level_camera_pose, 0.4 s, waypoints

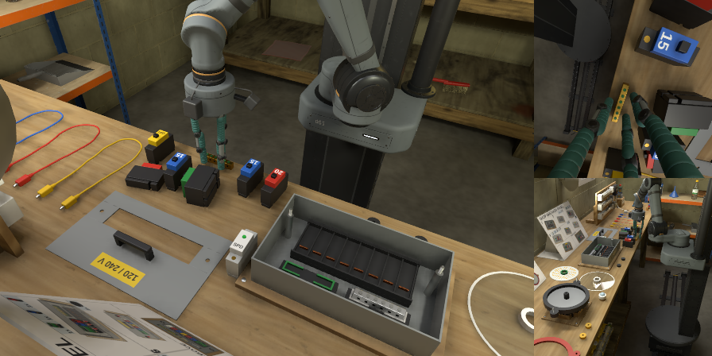R -104 538 676, 0 100 0, 53 0 -85, 39. Camera 1401, 2 66 75, 100 -3 0
R474635419500600500553500415039

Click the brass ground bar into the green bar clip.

R474635419500600500553500415010
